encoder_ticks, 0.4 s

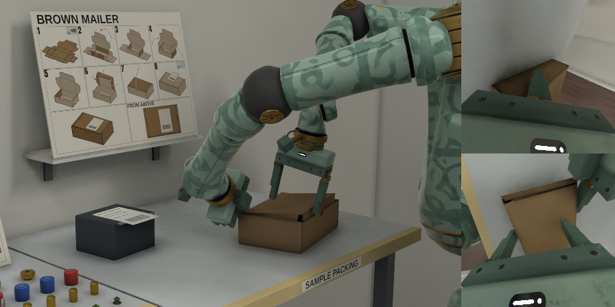R joints 103 5 -125 104 93 -68 37, 411 -7 891, 21 -1 -98, 98 -4 21, 88. L joints 82 14 -125 56 -14 51 144, 519 -4 847, -10 -81 -58, -7 -57 82, 0. Torso joints 358. Base. Camera -97 1425 1280, 41 -89 -19, -91 -42 1
3223,2100,626,3234,3109,1277,2465,88,2980,2207,621,2681,1885,2623,3683,0,358,0,0,2048

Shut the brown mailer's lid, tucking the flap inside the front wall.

3242,2106,636,3239,3130,1269,2454,88,2979,2207,620,2681,1885,2624,3683,0,358,0,0,2048
